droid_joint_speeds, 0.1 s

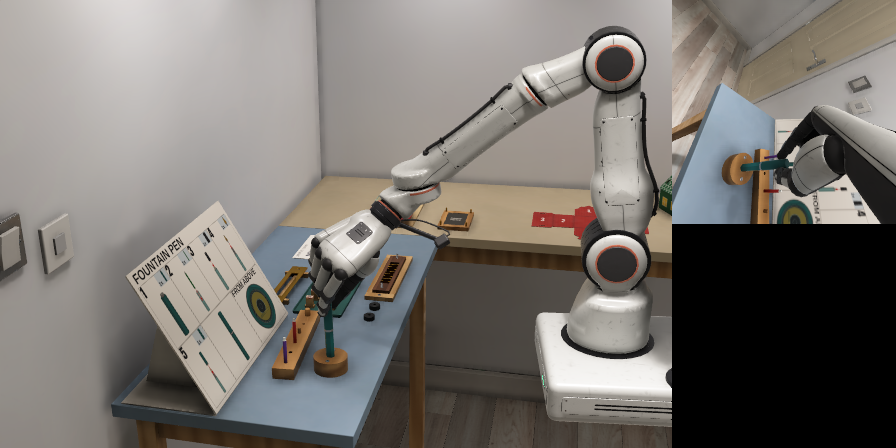R joints 6 -1 132 -97 -30 53, 590 39 142, 41 -18 -90, 55 83 8, 4, tips 15 48 176, 23 83 179, 10 64 89, -14 61 79, -31 60 72. Torso joints 467. Base. Camera 358 1523 863, 13 -93 -35, -99 -13 -3

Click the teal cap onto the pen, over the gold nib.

[0.00, 0.00, 0.00, 0.00, 0.00, 0.00, 0.96, 0.002, -0.013, 0.000, 0.000, 0.020, 0.001, 0.000, 0.000, 0.000, 0.000, 0.000, 0.000, 0.000, 0.000, 0.000, 0.000, 0.000, 0.000, 0.00]
